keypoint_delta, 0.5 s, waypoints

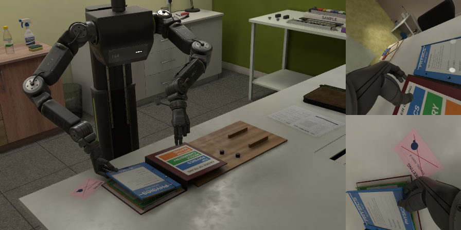R -246 870 1435, 91 25 -33, -31 94 -14, 1, tips 12 34 104, 18 48 105, 5 47 105, -11 46 103, -23 44 92. L -6 773 1493, 1 100 -9, -10 9 99, 34, tips 12 -16 104, 20 -63 106, 5 -63 105, -8 -34 56, -18 -33 50. Base. Camera 920, -1 41 91, 100 3 0

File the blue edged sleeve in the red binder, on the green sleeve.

R515466492471584510465572518t502532482i497479489m499487493r501494497l500500500 L500500500499500505500500496t500500500m500500500r499500500l500500501 B500500500
